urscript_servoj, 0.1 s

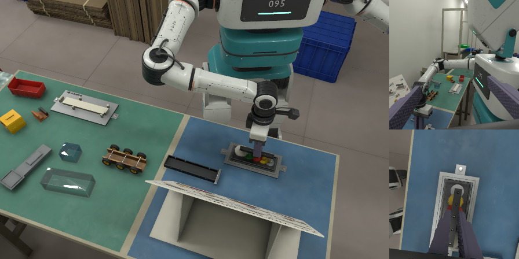R joints 83 25 -97 101 -99 78 10, 429 -53 60, 3 6 -100, 92 -38 0, 14. L joints 26 56 24 110 -29 94 -22, 288 245 482, -10 -99 -9, -98 8 20, 128. Torso joints 378. Camera 1033 -309 982, -61 5 -79, 7 100 1
servoj([1.4458, 0.4376, -1.6881, 1.7689, -1.7318, 1.3580, 0.1744]) # right
rq_move(226) # right
servoj([0.4578, 0.9822, 0.4169, 1.9115, -0.5039, 1.6387, -0.3878]) # left
rq_move(0) # left
set_torso([0.378])

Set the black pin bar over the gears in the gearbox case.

servoj([1.4444, 0.4376, -1.6890, 1.7683, -1.7333, 1.3565, 0.1742]) # right
rq_move(187) # right
servoj([0.4584, 0.9824, 0.4161, 1.9111, -0.5039, 1.6386, -0.3879]) # left
